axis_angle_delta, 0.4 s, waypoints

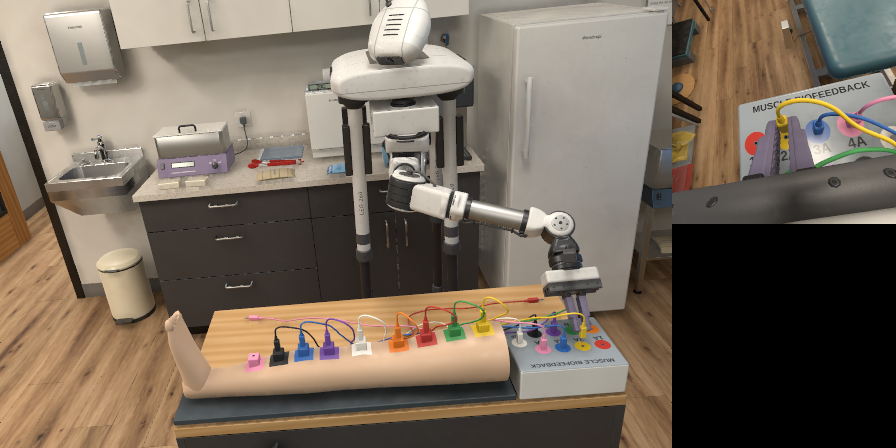R 910 279 986, 73 1 -68, 0 -100 -1, 11. Base. Camera 1872 -174 1712, -91 -4 -42, 0 100 -9

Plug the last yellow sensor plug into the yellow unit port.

position: -0.3 0.4 -1.8; rotation: -0.52 -0.85 0.06 0.5; gripper: 0.0
base: 0.0 0.0 0.0
